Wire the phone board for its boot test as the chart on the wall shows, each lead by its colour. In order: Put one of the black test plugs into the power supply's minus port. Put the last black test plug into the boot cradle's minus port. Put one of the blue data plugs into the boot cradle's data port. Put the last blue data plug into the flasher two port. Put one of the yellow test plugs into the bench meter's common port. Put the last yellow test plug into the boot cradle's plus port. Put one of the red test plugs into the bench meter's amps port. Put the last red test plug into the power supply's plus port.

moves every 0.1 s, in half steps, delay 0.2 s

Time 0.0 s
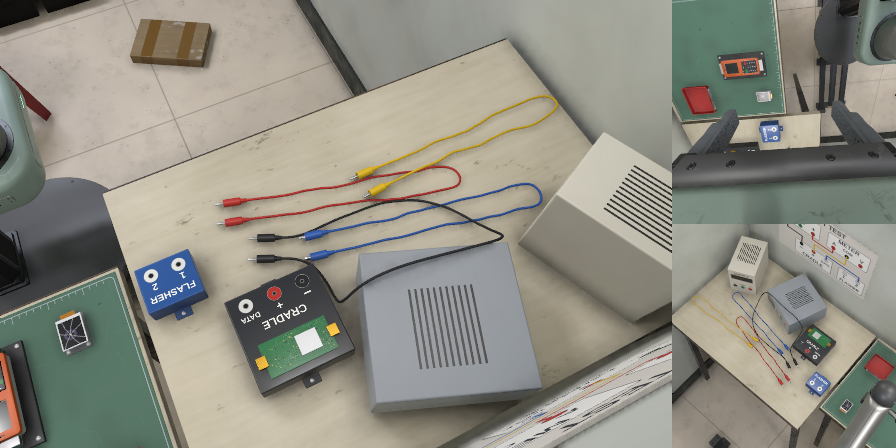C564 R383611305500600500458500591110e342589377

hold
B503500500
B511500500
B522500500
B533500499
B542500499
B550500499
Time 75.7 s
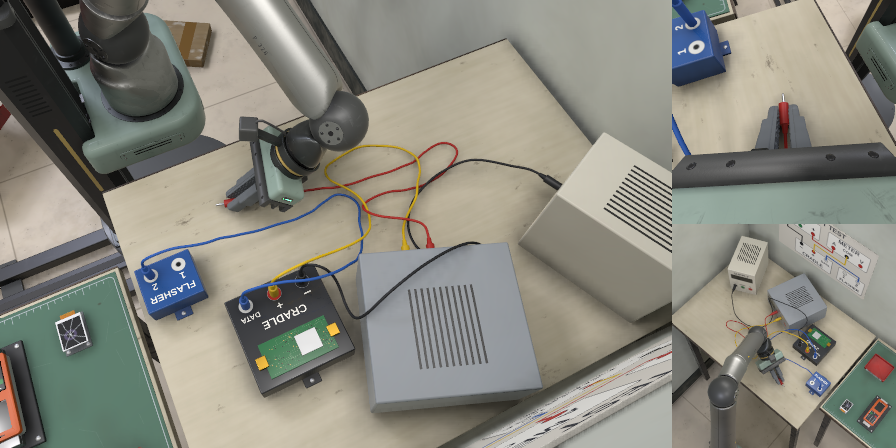C564 R463688348430570487481500598011e446599407

R504474499
R510444500
R522436498
R528448497
R520470498
hold
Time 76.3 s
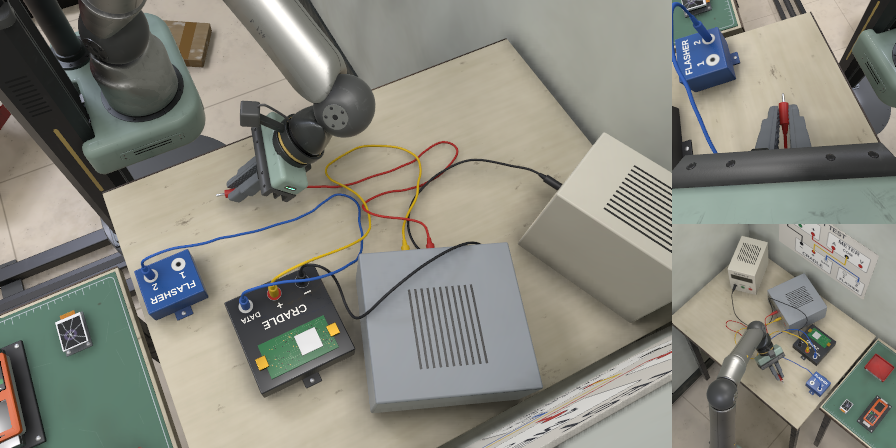C564 R466677347431571487481500598011e444598409

hold
hold
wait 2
R512472500500494500500
R530440498500484500500
R550426496500466500500
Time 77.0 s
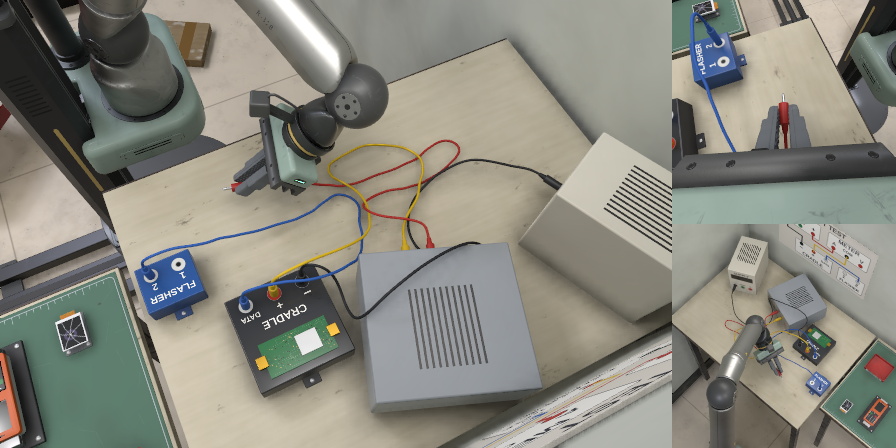C564 R468674347430571487481500598011e444598409

R564426494498448500500
R576438494498440500500
R584454494500438500500
R591470495500438500500
R593480496500438500500
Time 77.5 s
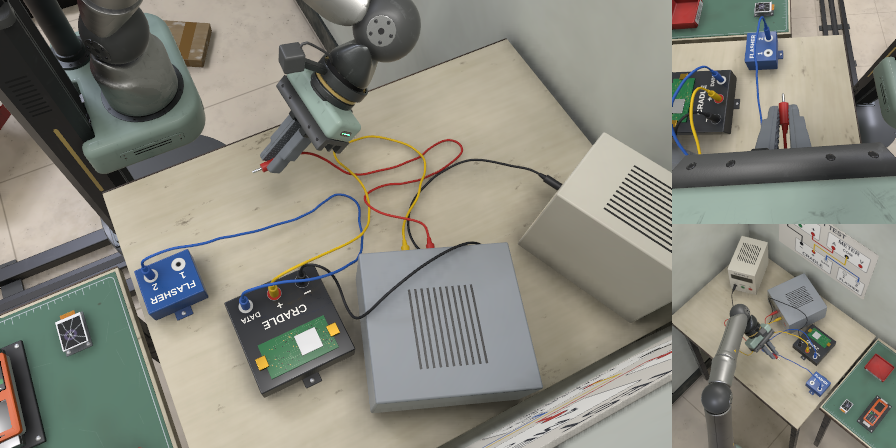C564 R485655346442571459442500582011e442595415

R597488496500436500500
R599494497500436500500
R600498499500438498500
R600504501500438498500e499500494
R598510502500438498500
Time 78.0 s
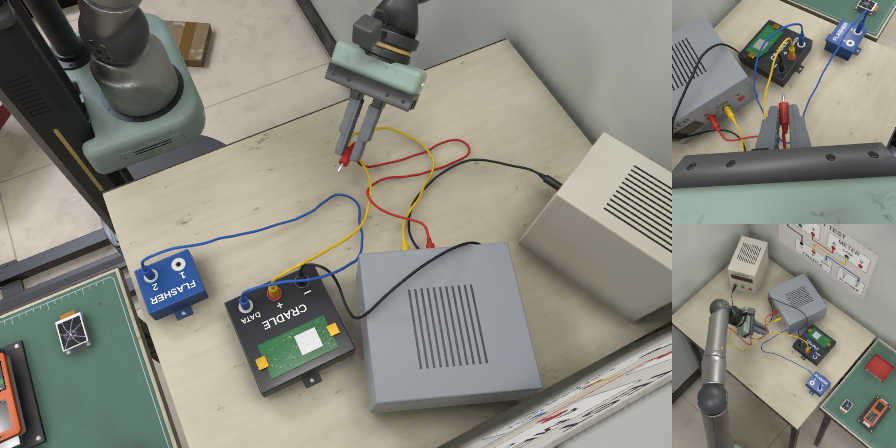C564 R512651345475571434406499534011e443595417

R598518502500438500500
R596528504500436500500
R593538505500436498500
R582550505502438498500
R574564506502438500500
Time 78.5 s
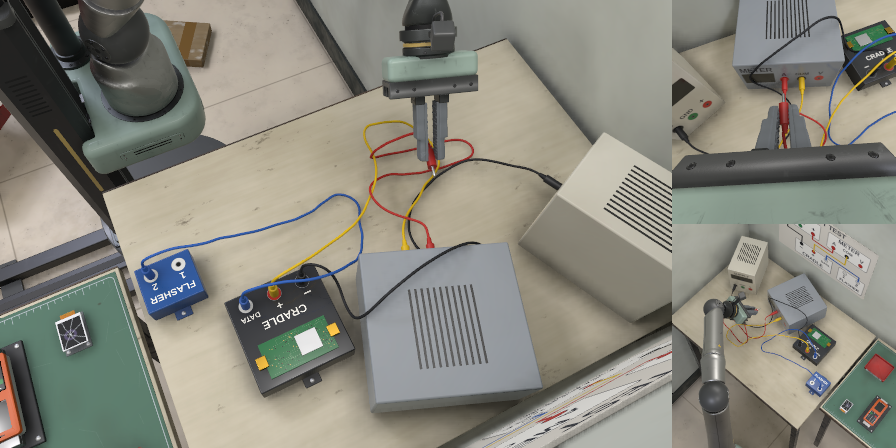C564 R539655346517570431403499475011e445597414

R568576505502438500500
R564584504502444498500
R559572491502462498500
R553552482502482500500
R537528479500494500500
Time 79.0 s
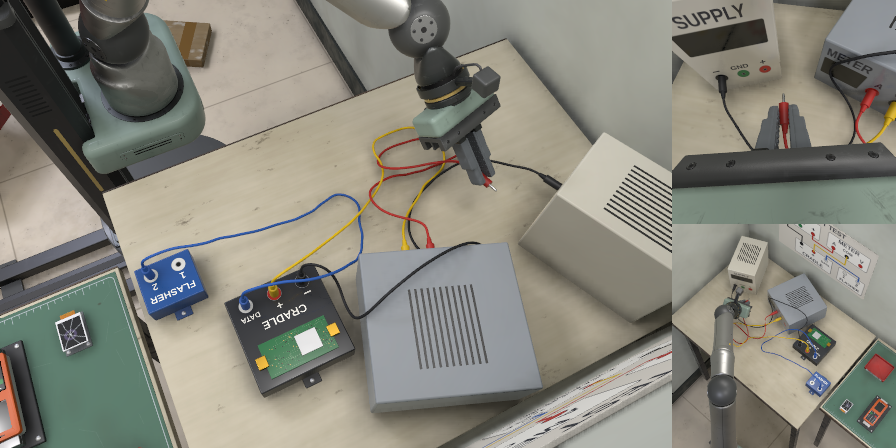C564 R559674348551571451431499428011e450602404

R519510484
R506500491
hold
R500500500
hold
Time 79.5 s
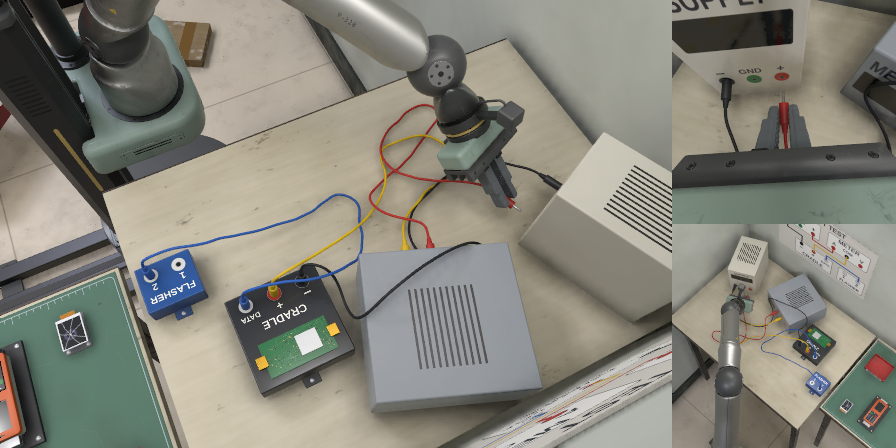C564 R566679343553571453435499424011e455606400

hold
R507500493502500500500
R516498487
R516500487
R513500491
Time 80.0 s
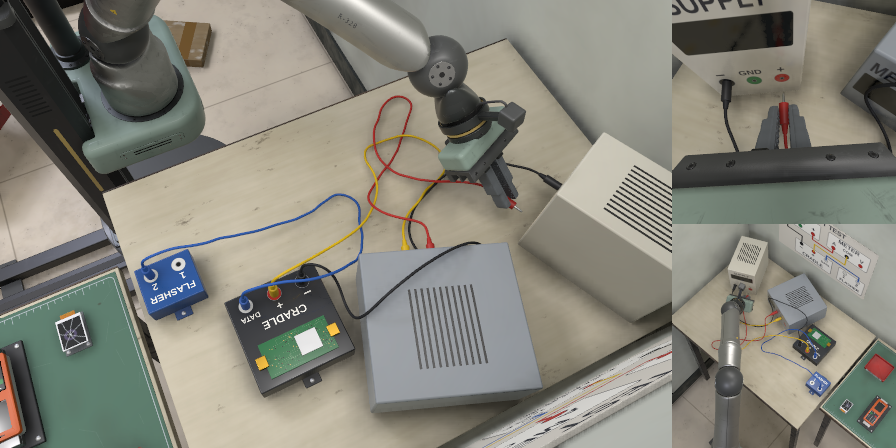C564 R567679342553571454435500424011e456608398

R512498490
R510498490
R510500490
R510502490
R512500490
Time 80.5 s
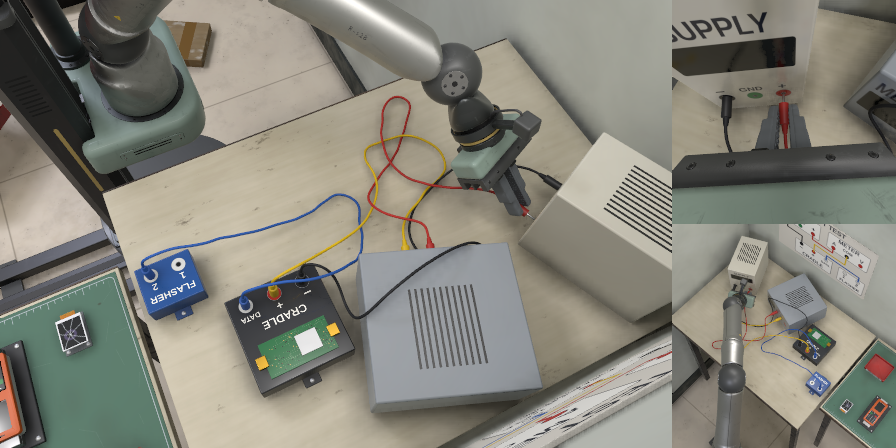C564 R571679340553571454435500424011e459611396

R514502487
R516504487
R517504484
R514504487
hold
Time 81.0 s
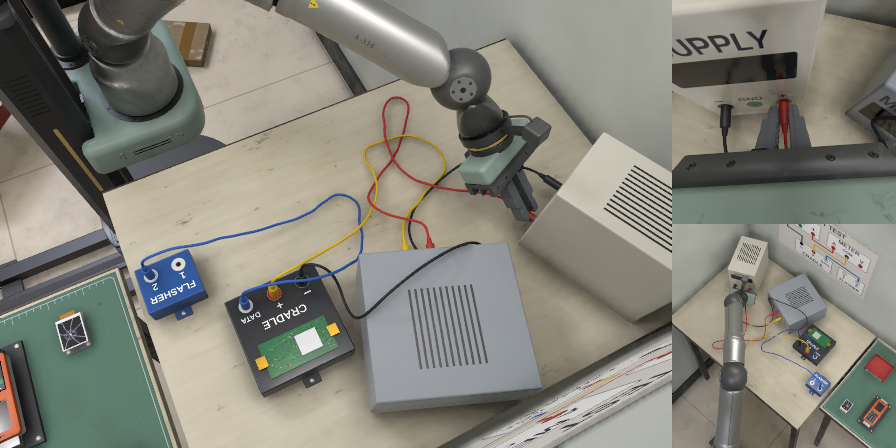C564 R573679338553571454435500424011e460613394

R509504492
R505502495
R502502498
R498500500
hold
